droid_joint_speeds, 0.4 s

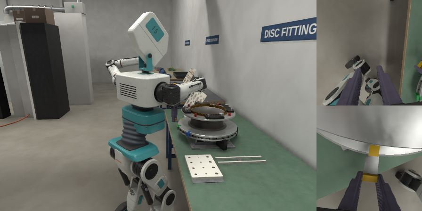R joints 92 -5 -106 76 -84 74 152, 431 87 96, 0 1 -100, -95 -30 -1, 29. L joints 138 69 -107 134 122 -98 -54, 281 261 314, 0 0 -100, 87 -49 0, 32. Torso joints 341. Base. Camera -704 -953 665, 65 71 -28, 73 -68 -1

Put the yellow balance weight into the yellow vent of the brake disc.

[0.02, 0.18, -0.02, 0.13, -0.02, -0.02, -0.05, 0.82, 0.00, 0.00, 0.00, 0.00, 0.00, 0.00, 0.00, 0.75, 0.000, 0.000, 0.000, 0.000]
